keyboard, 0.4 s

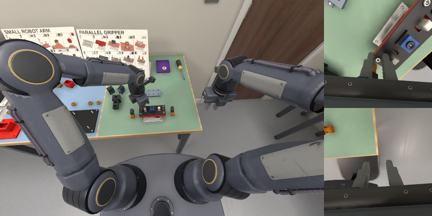R 221 498 313, 0 100 0, 100 0 7, 32. L -111 594 381, 0 100 0, 58 0 -81, 16. Base. Head -4 58. Camera 671, 0 85 53, 100 0 0

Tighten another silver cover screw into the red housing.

L> a4 w2 q48
